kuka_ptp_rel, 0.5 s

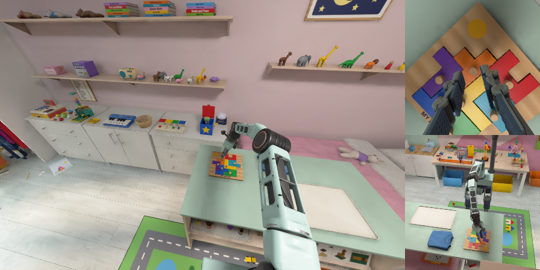R joints 5 74 25 50 -16 51 -53, 725 115 82, 11 20 -97, 89 -46 0, 28. Torso joints 442. Base. Camera 6 150 812, 78 14 -61, 17 -98 0

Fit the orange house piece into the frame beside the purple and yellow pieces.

PTP_REL {A1 2.88, A2 -14.47, A3 -1.72, A4 14.74, A5 -3.40, A6 4.77, A7 4.38}
GRIP(98.4)
